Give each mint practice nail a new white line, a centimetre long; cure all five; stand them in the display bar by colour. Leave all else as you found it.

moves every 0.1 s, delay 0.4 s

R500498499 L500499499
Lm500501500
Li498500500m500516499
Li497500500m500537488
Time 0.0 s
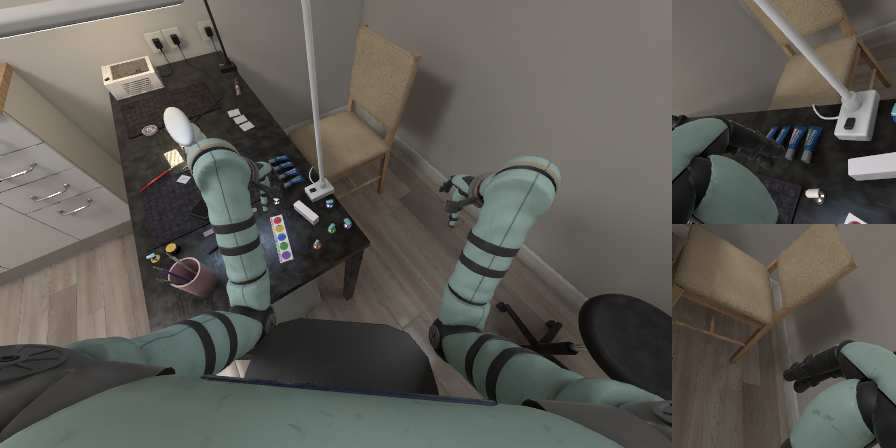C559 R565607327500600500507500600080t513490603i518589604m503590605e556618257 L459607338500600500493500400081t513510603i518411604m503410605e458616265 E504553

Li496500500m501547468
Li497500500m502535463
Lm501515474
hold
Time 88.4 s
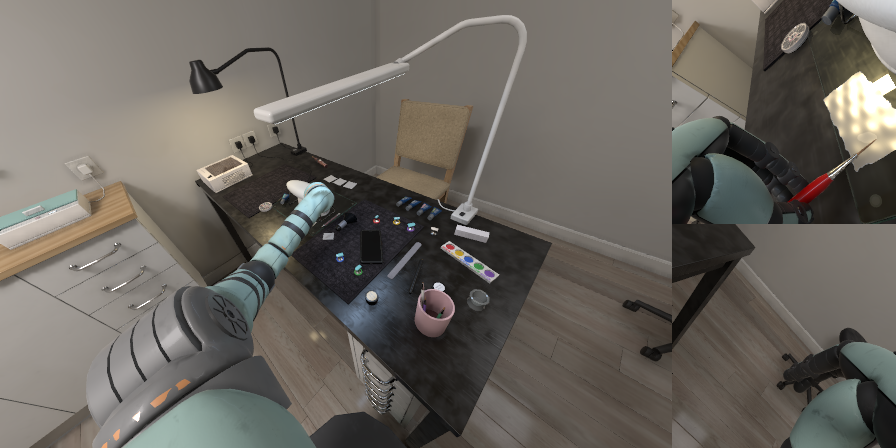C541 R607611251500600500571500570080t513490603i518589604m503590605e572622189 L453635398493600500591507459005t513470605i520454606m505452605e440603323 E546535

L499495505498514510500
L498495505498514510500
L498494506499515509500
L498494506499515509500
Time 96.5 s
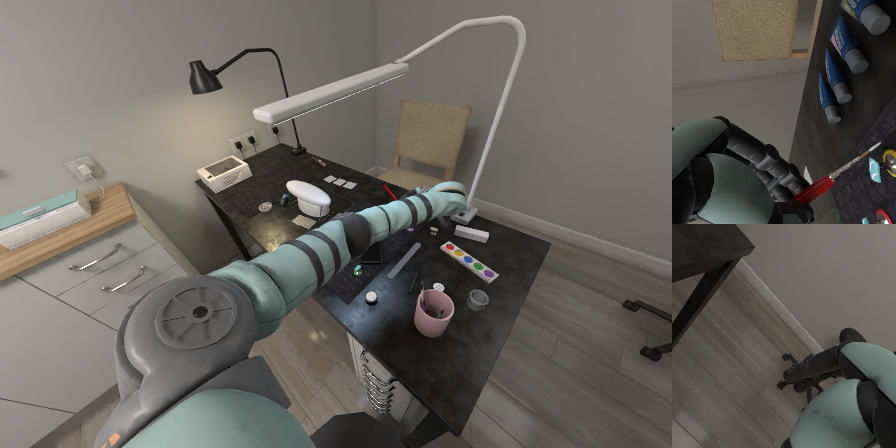C541 R606612251500600500571500570080t513490603i518589604m503590605e571622189 L541619400433566533463508408005t513471605i520455606m505452605e497579329 E546535

L502507499502498501500
L502507499502498500500
L502505498502499500500
L501504498
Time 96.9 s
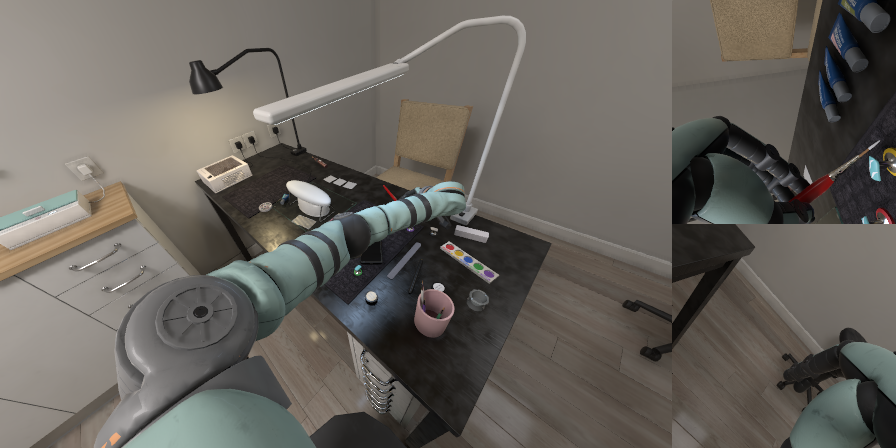C541 R606612251500600500571500570080t513490603i518589604m503590605e572622189 L541619401433566533463508408005t513471605i520455606m506452606e496579330 E546535

L500504498
L499502498
hold
L497498498
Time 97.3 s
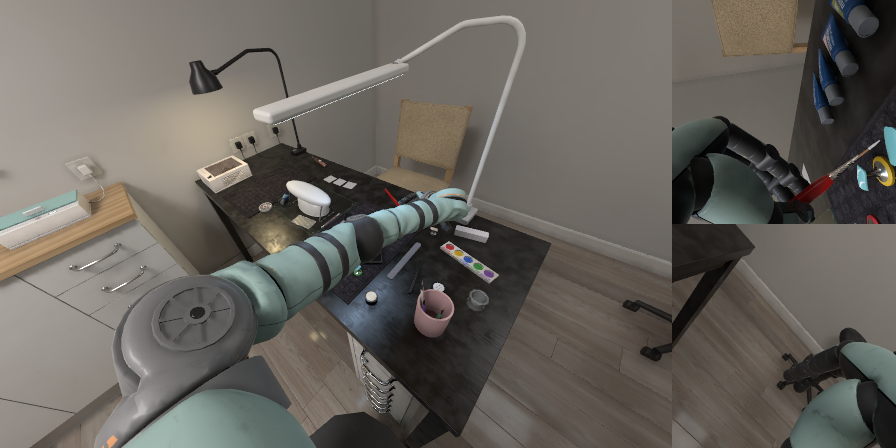C541 R606612251500600500571500570080t513490603i518589604m503590605e571622189 L543623401431564533465511407005t513471605i520455606m506452606e502578326 E546535

L495498498
L494498498
L494498498
L495498498
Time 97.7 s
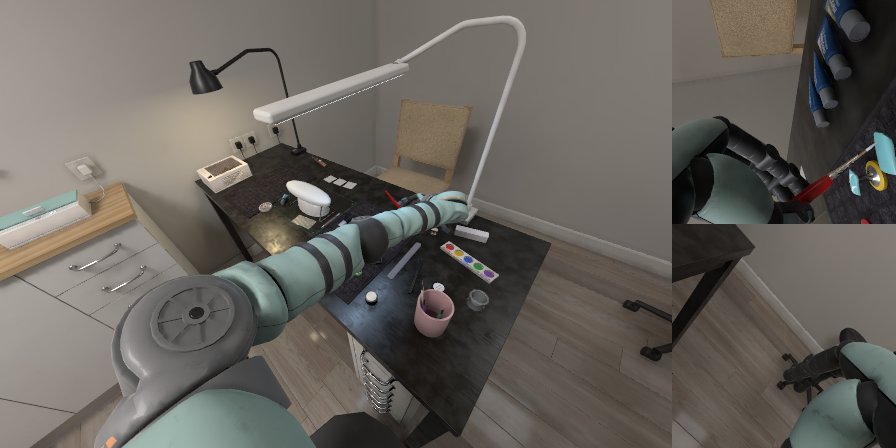C541 R606612251500600500571500570080t513490603i518589604m503590605e571622189 L543624401431565533465511407005t513471605i520455606m506452606e504578324 E546535

L495498497
L495498497
hold
L497498499500499500500
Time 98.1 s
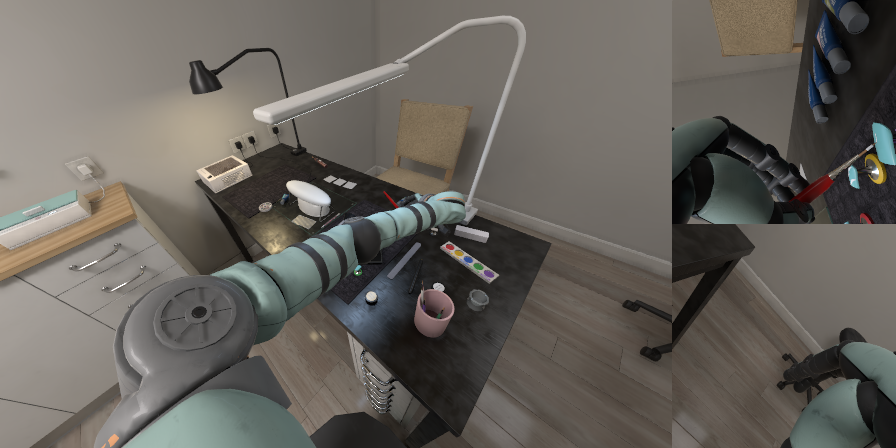C541 R606612251500600500571500570080t513490603i518589604m503590605e572622189 L542624400431565533465511407005t513471605i520455606m506452606e501580326 E546535

hold
L497493499
L497488499
L499485499
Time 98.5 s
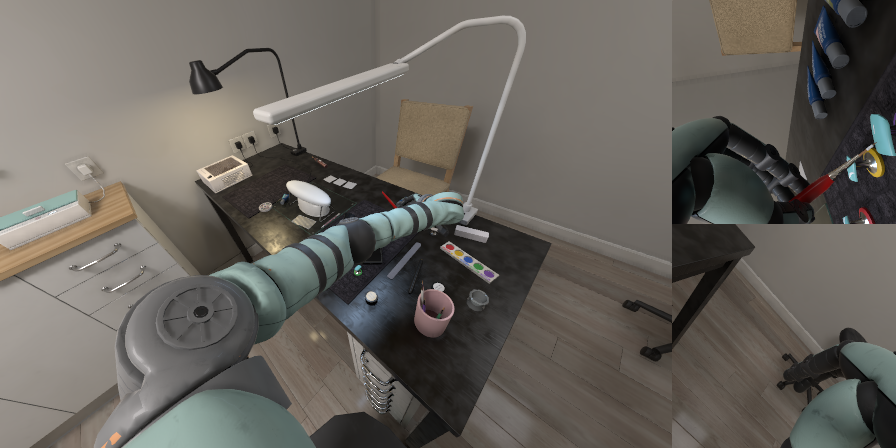C541 R606612251500600500571500570080t513490603i518589604m503590605e572622189 L540624400431565533465511407005t513471605i520455606m506452606e499581327 E546535

L500484499
L500489499
hold
hold
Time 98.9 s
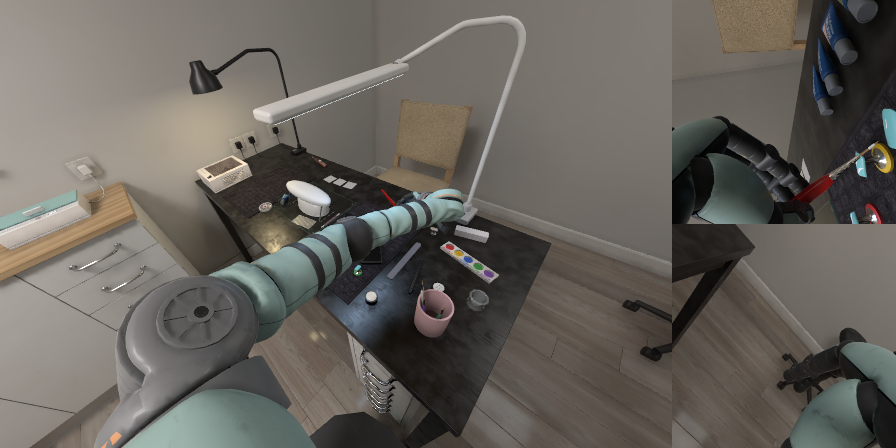C541 R606612251500600500571500570080t513490603i518589604m503590605e571622189 L540622400431565533465511407005t513471605i520455606m506452606e497581328 E546535

hold
L488499492501500500500
L475499485e463519512
L464500481501500499500e452523511
L456500480502500499500e448524505
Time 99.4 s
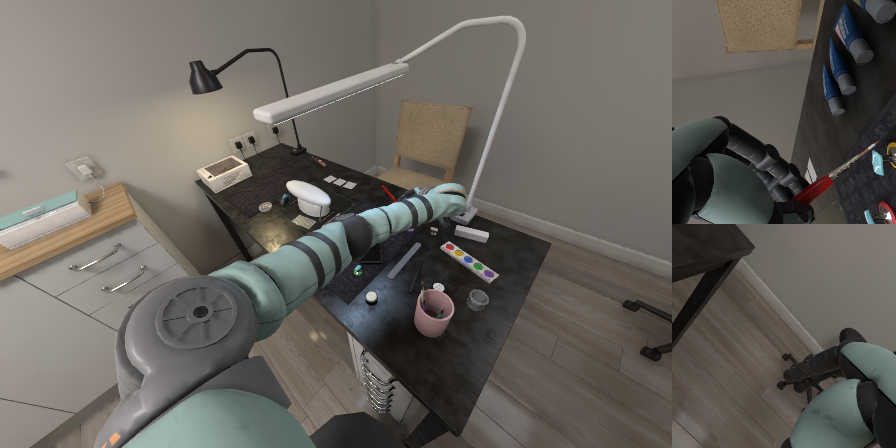C541 R606612251500600500571500570080t513490603i518589604m503590605e571622189 L540618400431565533466511407005t513471605i520455606m506452606e497579329 E546535

L451499484502500500500e448520502
L449500489502500500500e449514501
L448501495502499500500e450506500
L448501501502499500500e451499500
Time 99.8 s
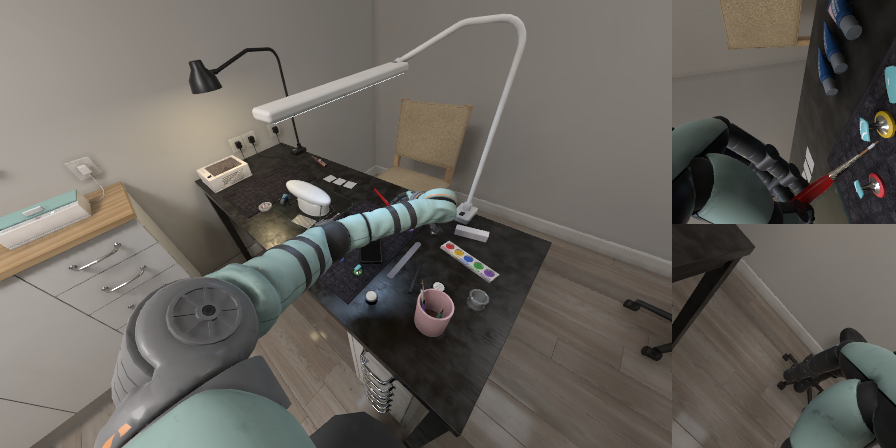C542 R606611251500600500571500570080t513490603i518589604m503590605e571622189 L531618395432565534465512407005t513471605i520454606m506452606e482587333 E546535

L448501505502500500500e452493500
L448501507503500500500e453488499
L448500507e455484498
L449500507502500500500e457480497
